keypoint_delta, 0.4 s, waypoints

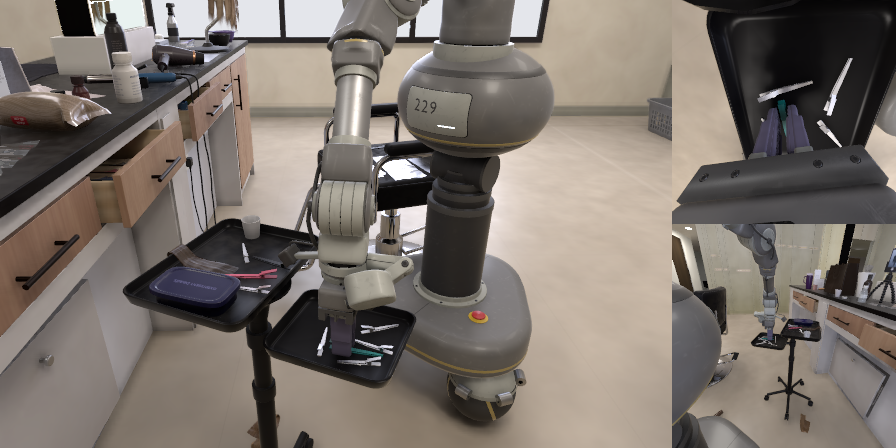R 12 481 568, 0 100 0, 26 0 97, 13. Camera 993, 0 44 90, 100 0 0

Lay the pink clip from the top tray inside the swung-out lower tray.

R482389510500501488498501509
